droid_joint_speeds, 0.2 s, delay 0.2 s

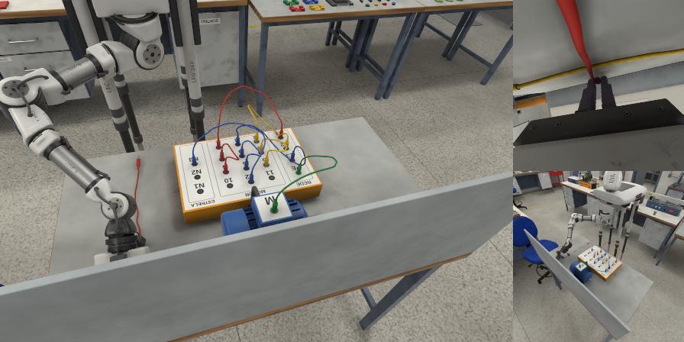R joints 60 91 -113 100 21 -42 -91, 908 -127 18, 84 -8 -54, 11 99 1, 11. Torso joints 606. Base. Camera 1209 53 746, -63 23 -74, 29 96 5

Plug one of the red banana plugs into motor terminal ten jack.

[-0.26, 0.46, 0.23, 0.40, 1.11, -0.76, 0.06, 1.00, 0.000, 0.000, 0.000, 0.00]
